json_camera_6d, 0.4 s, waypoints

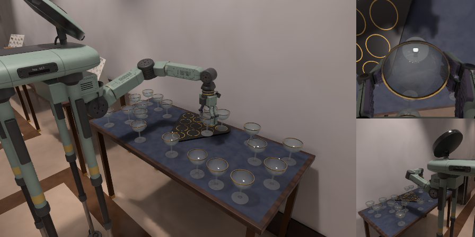R 160 6 1269, 3 90 43, 58 34 -74, 87. Base. Camera 714, -3 -90 -44
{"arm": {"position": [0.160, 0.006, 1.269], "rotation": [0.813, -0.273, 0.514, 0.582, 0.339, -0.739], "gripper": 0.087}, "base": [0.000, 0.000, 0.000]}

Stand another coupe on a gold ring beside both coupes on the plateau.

{"arm": {"position": [0.171, -0.031, 1.349], "rotation": [0.813, -0.278, 0.511, 0.581, 0.341, -0.739], "gripper": 0.079}, "base": [0.000, 0.000, 0.000]}
